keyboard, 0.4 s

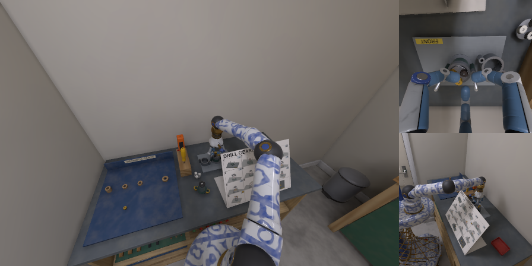R 105 661 632, 1 100 0, -96 0 27, 24, tips 0 -20 133, 18 10 133, -17 10 133. Base. Camera 753, 0 61 79, 100 0 0

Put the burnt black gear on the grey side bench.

> f26 x4 thumb 0 3 0 index -3 -2 0 middle 3 -1 0
